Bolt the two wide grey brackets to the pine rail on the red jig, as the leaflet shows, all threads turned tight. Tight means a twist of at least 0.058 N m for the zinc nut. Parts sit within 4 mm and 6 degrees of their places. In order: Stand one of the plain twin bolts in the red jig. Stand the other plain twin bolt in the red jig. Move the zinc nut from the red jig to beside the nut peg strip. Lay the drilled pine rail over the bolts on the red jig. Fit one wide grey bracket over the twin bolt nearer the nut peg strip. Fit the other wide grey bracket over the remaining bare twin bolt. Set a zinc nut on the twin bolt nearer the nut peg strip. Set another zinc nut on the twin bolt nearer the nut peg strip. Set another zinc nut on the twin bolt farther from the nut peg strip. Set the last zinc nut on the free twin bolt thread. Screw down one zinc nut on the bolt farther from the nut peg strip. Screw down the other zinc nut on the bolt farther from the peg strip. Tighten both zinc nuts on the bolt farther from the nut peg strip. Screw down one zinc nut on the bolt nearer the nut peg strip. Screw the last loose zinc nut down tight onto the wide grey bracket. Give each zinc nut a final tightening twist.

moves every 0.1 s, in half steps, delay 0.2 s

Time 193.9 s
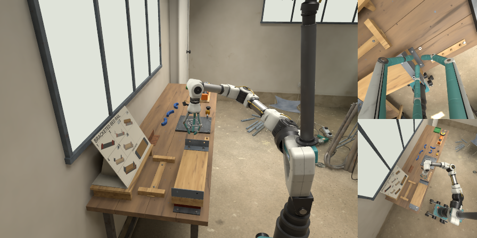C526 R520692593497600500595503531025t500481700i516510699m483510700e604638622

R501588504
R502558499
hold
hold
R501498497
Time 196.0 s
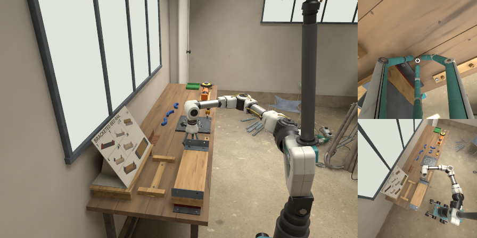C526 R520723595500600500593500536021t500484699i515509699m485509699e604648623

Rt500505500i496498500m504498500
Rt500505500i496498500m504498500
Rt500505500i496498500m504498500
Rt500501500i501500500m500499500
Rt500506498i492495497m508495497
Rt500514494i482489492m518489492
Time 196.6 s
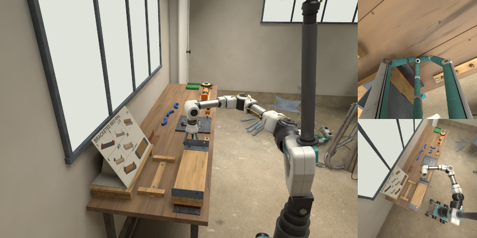C526 R519723595500600500593500536010t500490700i511507700m489506700e604648623

Rt500522490i472484486m527484486
Ri474485487
Rt500518492m525486488
Rt500516493m523487489
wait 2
R504494499
R504480499
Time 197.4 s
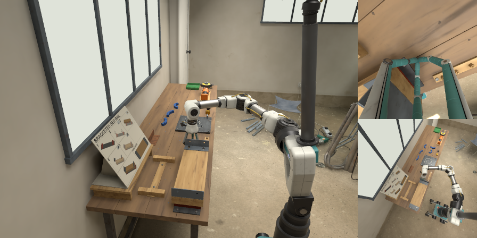C526 R519723595500600500593500536001t500495697i506504697m493504697e604647623

R502454499
R501424497
R501396497e499464496
R502378495
R502370488501498504500
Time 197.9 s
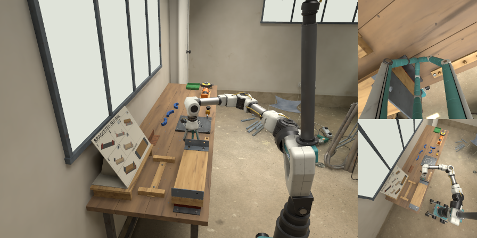C526 R520712595500600500593500536001t500495697i506504697m493504698e604644623

R500370478501498508500
R500378461502500514500
R497388445501500523500
R497402428502500532500
R497414417502500536500
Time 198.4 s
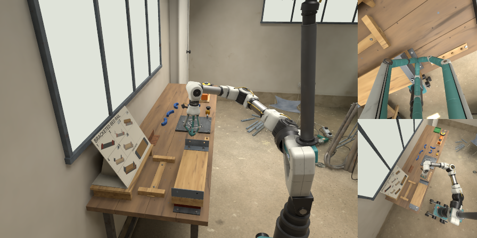C526 R519688591494600500593506536001t500495697i506504697m493504698e604637622

R496428409500500539500e521482504
R494436405501500540500
R493444402500500543500
R494450399501500545500
R490458394500500543500
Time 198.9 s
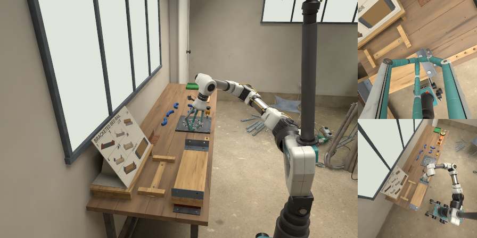C526 R515669571463593502587534537001t500495697i506504697m493504698e607631622

R490462390500500539500e485478489
R487466382500498532500
R485474377500498526500
R482482374
R480490370e411458434
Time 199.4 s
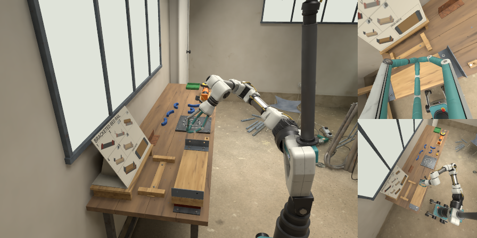C526 R511661547439579502574556537001t500495697i506504697m493504698e601625618

R478500371498500494500e403458420
R476508372498500486500e402462412
R477516378498500475500e404470405
R475522383498500468500
R475528389498500462500
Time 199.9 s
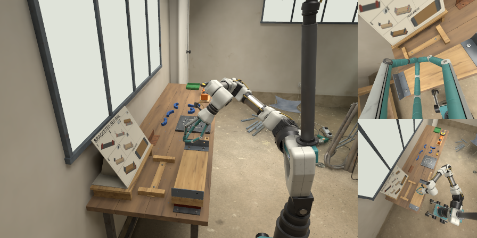C526 R506661519443582501577553537001t500495697i506504697m493504698e580615599

R475534394499500460500
R476540398500500457500
R478546401500500457500
R476554404498500458500
R476562408497500460500
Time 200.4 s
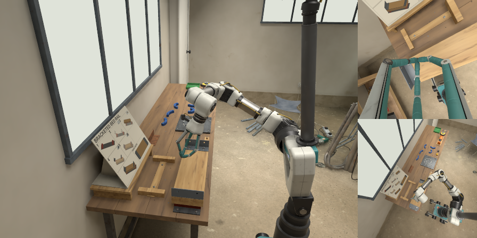C526 R502670496471596501589527536001t500495697i506504697m493504698e560615574

R480572418498500464500
R484580429498500468500
R491580450500500478500
R494570470499500487500
R499544487
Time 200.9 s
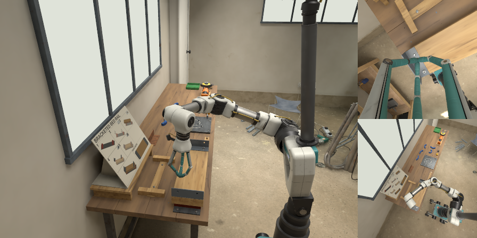C526 R500687479498600501593502536001t500495697i506504697m493504698e549626553

hold
R501502497
hold
R501498497
R501500497
R497514499
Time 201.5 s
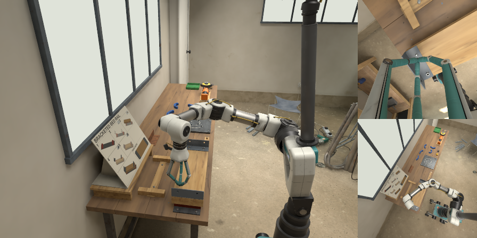C526 R499693478500600500593500536001t500495697i506504697m493504698e548630552

R493528499
R491534499
R495528498
R499518498
R501510497
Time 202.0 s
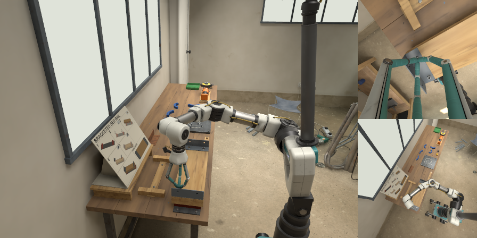C526 R498698478500600500593500536001t500495697i506504697m493504698e547632552

R501506497
R501504497
R501504497
hold
R502502499
